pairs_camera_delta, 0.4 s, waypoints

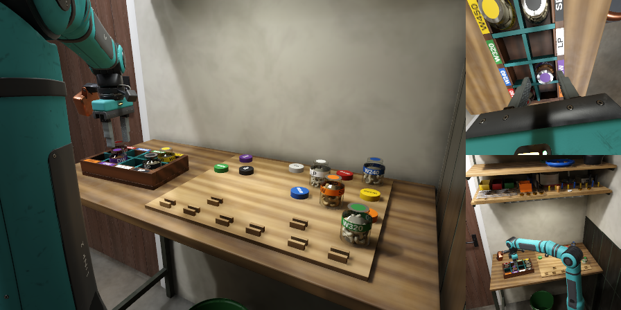R -330 -42 866, 2 95 31, -37 30 -88, 53. Camera 331, -2 -95 -31

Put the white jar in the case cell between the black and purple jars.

position x=+161 y=-12 z=-43 rotation rx=-0.1 ry=+0.1 rz=-0.2
